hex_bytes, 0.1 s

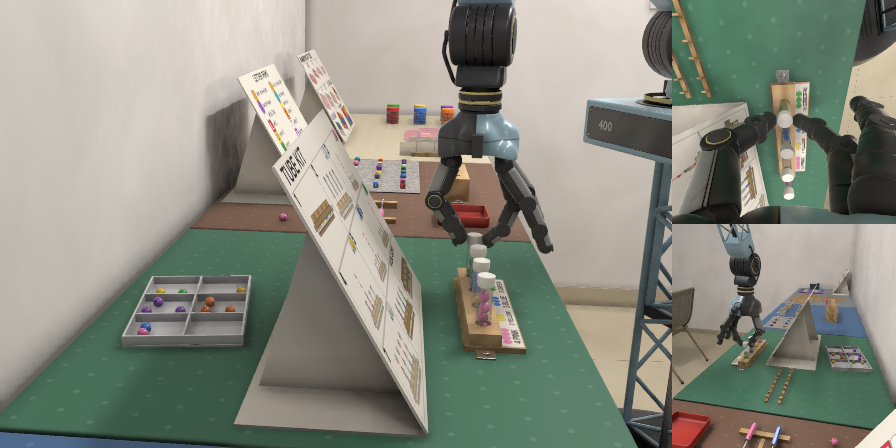R 206 309 1076, 2 100 1, 98 -2 -19, 20, tips 0 -22 175, 30 94 176, 0 22 178, -30 99 175. Base. Camera 402, 0 27 96, 100 -1 0

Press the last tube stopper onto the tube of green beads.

8097FB7C0800800800D748007C1803800800800800832804800800800800800800
